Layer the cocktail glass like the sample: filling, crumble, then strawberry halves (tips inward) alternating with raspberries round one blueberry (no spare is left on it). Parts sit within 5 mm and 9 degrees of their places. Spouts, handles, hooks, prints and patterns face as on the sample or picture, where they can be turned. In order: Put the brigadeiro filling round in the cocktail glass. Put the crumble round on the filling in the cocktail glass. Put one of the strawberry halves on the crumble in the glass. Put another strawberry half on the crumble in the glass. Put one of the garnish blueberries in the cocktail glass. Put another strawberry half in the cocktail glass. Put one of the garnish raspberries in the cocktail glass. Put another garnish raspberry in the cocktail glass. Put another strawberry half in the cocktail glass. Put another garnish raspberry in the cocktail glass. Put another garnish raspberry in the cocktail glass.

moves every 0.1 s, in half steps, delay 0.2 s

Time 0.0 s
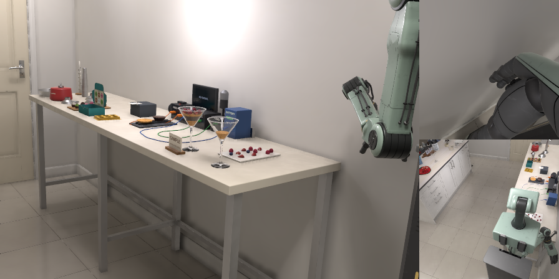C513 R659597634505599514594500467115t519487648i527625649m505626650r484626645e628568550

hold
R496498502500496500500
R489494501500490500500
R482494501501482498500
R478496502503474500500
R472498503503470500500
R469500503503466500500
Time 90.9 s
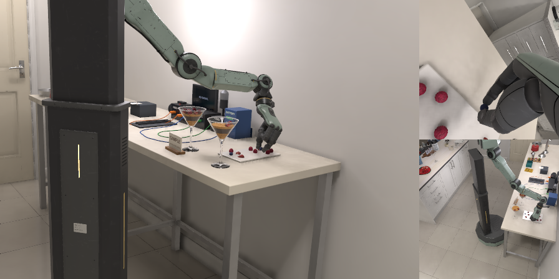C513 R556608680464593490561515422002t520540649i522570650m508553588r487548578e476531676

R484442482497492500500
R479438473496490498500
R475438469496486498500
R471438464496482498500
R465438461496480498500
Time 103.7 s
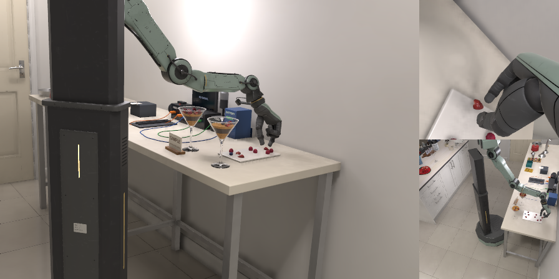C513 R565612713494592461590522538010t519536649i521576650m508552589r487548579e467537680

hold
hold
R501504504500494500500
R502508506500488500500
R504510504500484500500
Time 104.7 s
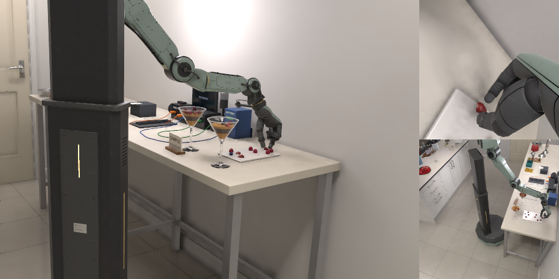C513 R566615714498591459584524548010t519536649i521576650m508552589r487548579e470535681

hold
Rt500503500
Rt500506500i500497501
Rt500506500
Rt500505500i500496500
Rt500502500i501494500
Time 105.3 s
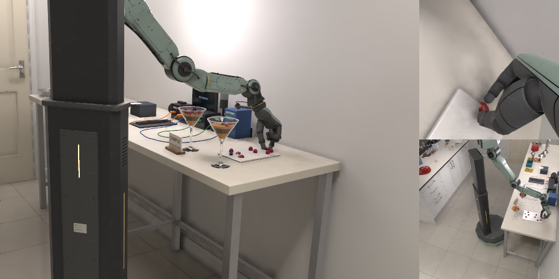C513 R566616714498591459584524549005t519539649i521575650m508552589r487548579e470535681

Ri500497499
Ri500498499m500500499r500500499
R500496500
R500488500m500500498r500500498
R500480500t501502499
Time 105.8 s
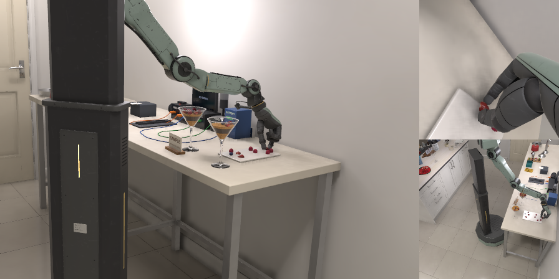C513 R566616714498591459584524549003t519540649i521572650m508552589r487548579e470535681

R500476500i500499500
R500472500
R500474500t500502500i500499500m500500502r500500502
R500484500t500503500i501496500
Rt500503500
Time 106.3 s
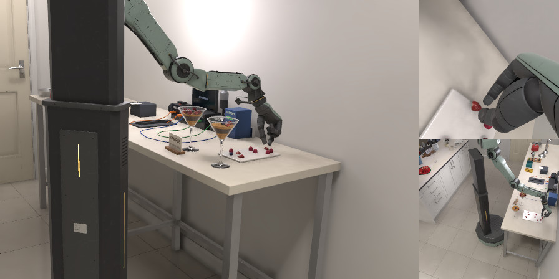C513 R566610714498591459584524549000t520543648i521570650m508552587r487548578e469536680

Rt499504500i500496500
Rt500503500i500496500
Rt500496500i499504500
Rt500492500i499508500
Rt500489500i499511500
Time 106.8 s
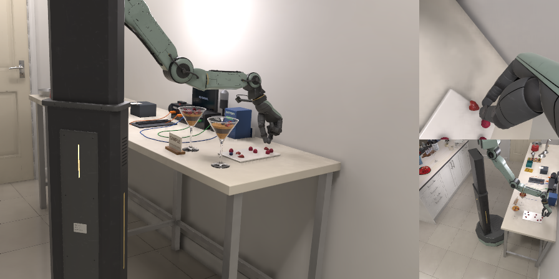C513 R566609714498591459584524549000t519547648i522565650m508552589r487548579e469536680

hold
hold
hold
R499500501500498500500
R499506501500494500500
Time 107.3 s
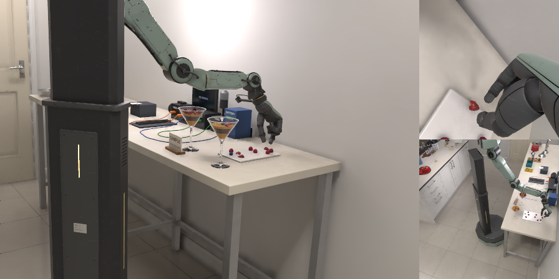C513 R566609714498591459584524549010t519536648i521576650m508553589r487548579e469536680

R497514500500490500500
R496522501500488500500
R497526503501488499500
R499524501501490499500
R499522501
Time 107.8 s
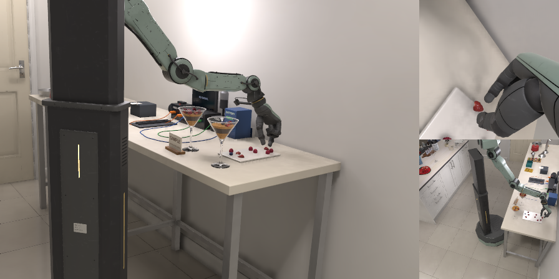C513 R566613715501591459580524555010t520536648i521576650m508553589r487548579e468537680

R500512500
R500504500
hold
Rt500501500i500499500
Rt500504500i500496500
hold
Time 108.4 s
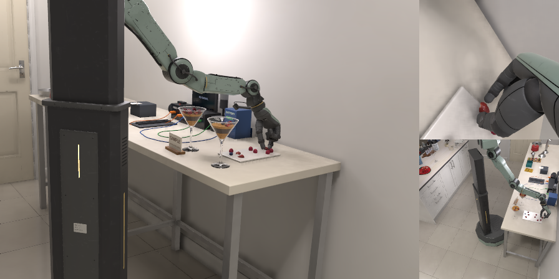C513 R566616715503591459578523558010t520536648i521576650m508552589r487548579e468537679

Rt500504500i500496500
Rt500504500i501496500
Rt500499500i500499500
Rt500499500m500500499r500500499
R500494500
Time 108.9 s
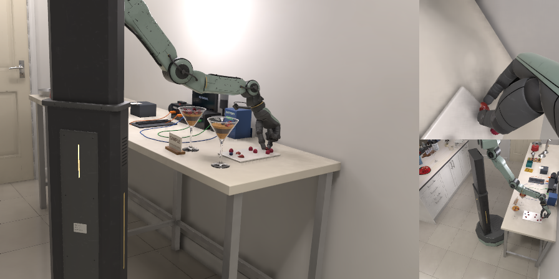C513 R566616715503591459578523558004t520540649i521572650m508552589r487548579e468537679

R500488500t500502500i500498500m500500498
R500482500r500500499
R500476500
R500472500t500502499
R500474500
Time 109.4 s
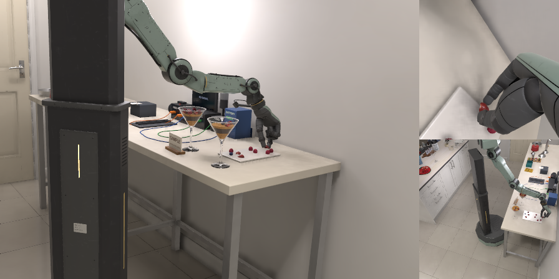C513 R565613715503591459578523558004t519539649i521571651m508553587r487548578e468537679

R500484500t500502499i500498499
R500494500t500501500
Rt500501501i501497500m500500502r500500502
Rt500502501i500497501
Rt500504500i501496500
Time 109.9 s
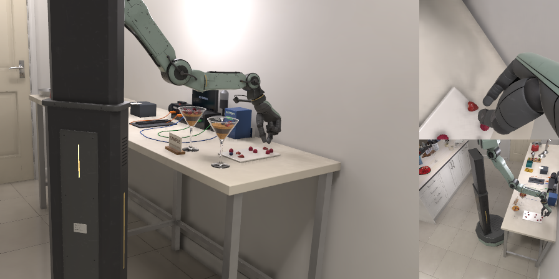C513 R566609715503591459578523558000t520541648i522569650m508553587r487548578e467538679

Rt500501500i500498500
Rt500496500i499507500
Rt499492500i498511500
Rt500493500i499510500
hold
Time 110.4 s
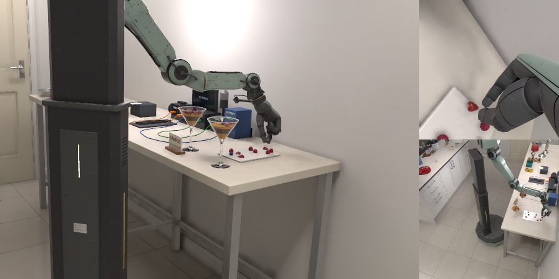C513 R566609715503591459578523558000t520541649i522569650m508553589r487548580e467538679

hold
hold
R499500499503498500500
R499502499507494502500
R497504497511490501500
R497502497514488501500
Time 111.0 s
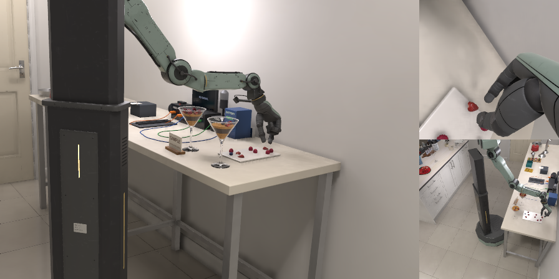C513 R566609715503592460578523558010t520536649i521576650m508553589r487548580e467538678

R496502496517486501500
R497502497517486501500
R496504496517486504500
R497502497517486504500
R499504496517486504500
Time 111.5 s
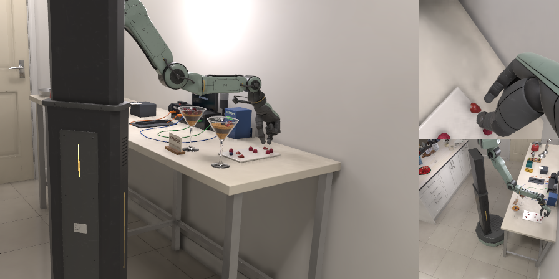C513 R565610715506596473570515569010t520536649i521577650m508553589r487548580e464541673

R497506497517486504500
R499504496515486505500
R499506496515486505500
R499508499515486505500
R499510499514486506500
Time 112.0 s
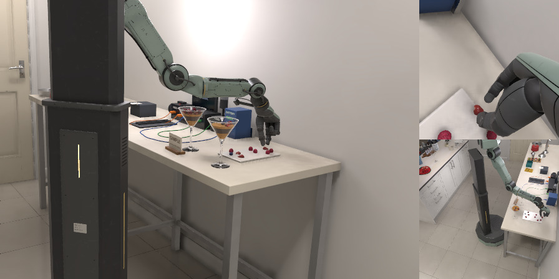C513 R564611714505599489559506580010t520536649i521577650m508553589r487548580e466542668

R500510497512488505500
R500514497508492503500
R499512499504496502500
hold
hold
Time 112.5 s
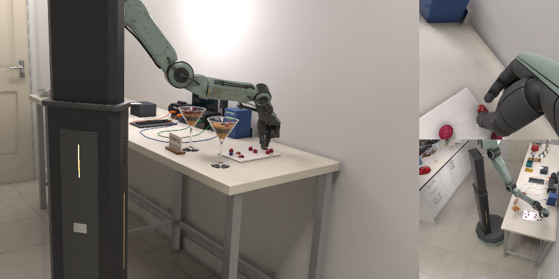C513 R564614714501600501549499587010t520536649i521577650m508553589r487548580e471539665

Rt500501500i500498500
Rt500505500i500495500
Ri501494500
Rt500505500i501494500
Rt500504500i501494500
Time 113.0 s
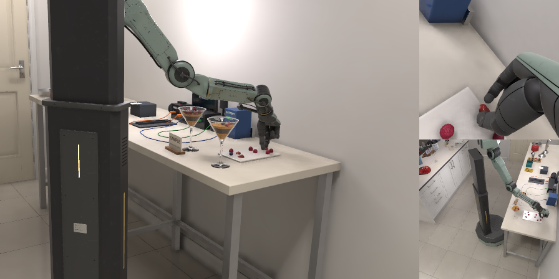C513 R564615714501600501549498587008t520537649i521575651m508553589r487548580e471538665

Rt500504500
Rt500501499i500498499r500500499
R501502501t500500499m500500499
R502502506
R502500506t500501500i500500501
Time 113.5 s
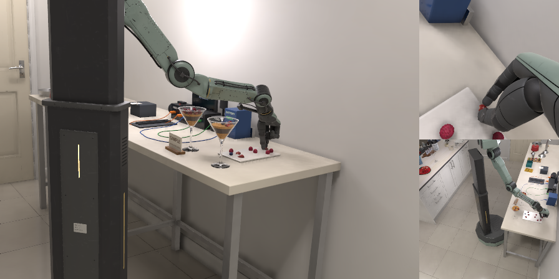C513 R564615714501600501549498587000t520542649i522569651m508553589r487548580e471538665

Rt500501501i500501501m500500501r500500501
Rt500500501
Ri500501500
Rt500498500i500502500
Rt500497500i500502500
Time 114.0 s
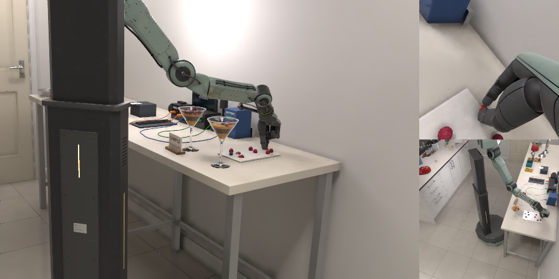C513 R564615715501600501549498587002t520541649i522570651m508553589r487548580e472538665

Rt500494499i499506499
Rt500494499i499507499
R500500500t500497499i499505499
hold
R500492500497502503500t500501500
R501482499493504504500
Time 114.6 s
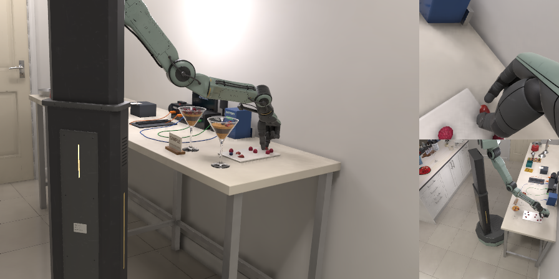C513 R564615715501600501549498587012t519534648i521577650m508553590r487548580e472538665

R504482499488508508500
R504490499485510510500
R504494499482512510500
R503498497482512510500
R504498499485510510500
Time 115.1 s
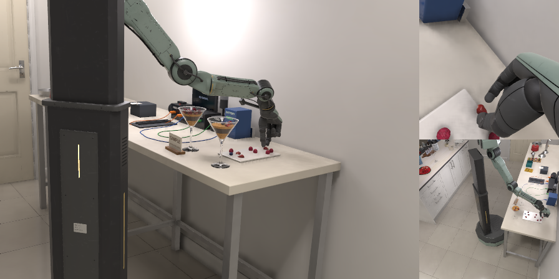C513 R565612714495600493553508584011t519535648i521577650m508553590r487548580e474536668

R503498497487508509500
R501496499491506505500
R500498500
hold
hold
